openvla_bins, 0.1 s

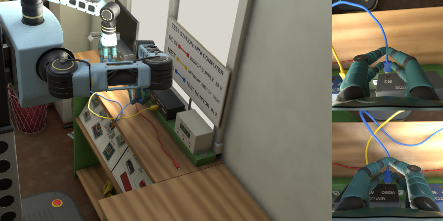R -110 -40 1899, -15 81 57, -46 -56 69, 0, tips 19 -3 131, 19 6 132, -19 14 131, -19 -14 131. L -254 -217 2116, -14 80 58, -39 -58 71, 0, tips 19 1 131, 19 -7 131, -19 -15 131, -19 14 130. Base. Camera 1168, 10 -80 -59

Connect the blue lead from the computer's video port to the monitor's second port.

131 128 129 128 128 128 0 128 128 128 128 128 128 128 128 128 128 128 128 131 128 129 128 128 128 1 128 128 128 128 128 128 128 128 128 128 128 128 128 128 128
